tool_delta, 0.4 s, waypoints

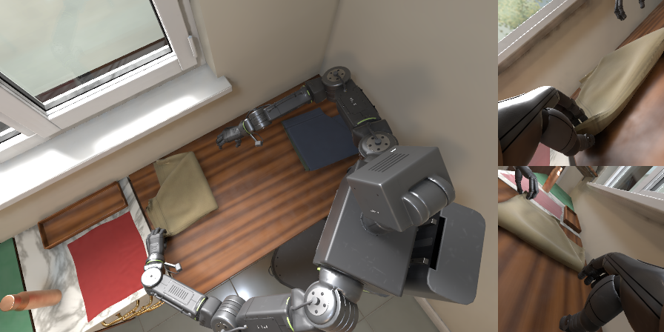R -135 982 486, -24 97 -4, -96 -25 -15, 57, tips 12 5 104, 18 74 105, 3 74 105, -10 74 102, -24 75 92. L -388 1045 129, -9 90 42, 21 43 -88, 15, tips 13 -25 104, 18 -53 105, 3 -53 105, -11 -52 102, -23 -54 92. Base. Camera 1068, -5 93 37, 100 5 0

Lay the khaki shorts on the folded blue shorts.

R500500500500500500501t500500500i500500500m500499500r500500500l500501500 L500504498489500500512t500506500i500493500m500493500r500492500l500492500 B500500500
